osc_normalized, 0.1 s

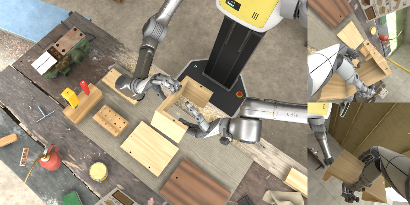R 598 -9 1131, 0 100 0, -28 0 96, 84, tips 10 -3 134, 25 97 136, 6 98 136, -11 98 131. L 654 69 1145, 2 -100 1, -29 1 96, 103, tips 9 9 133, 25 -111 135, 7 -111 135, -11 -111 132. Base. Camera 999 182 2055, -33 -23 -92, -61 79 2

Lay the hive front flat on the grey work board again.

[0.000, 0.000, 0.000, 0.000, 0.000, 0.000, -0.34, 0.000, 0.000, 0.000, 0.000, 0.000, 0.000, 0.000, 0.000, 0.000, 0.000, 0.000, 0.000, 0.001, -0.093, -0.003, -0.002, -0.001, 0.004, -1.00, 0.000, 0.000, 0.000, 0.000, 0.000, 0.000, 0.000, 0.000, 0.000, 0.000, 0.000, 0.000, 0.000, 0.000, 0.000]
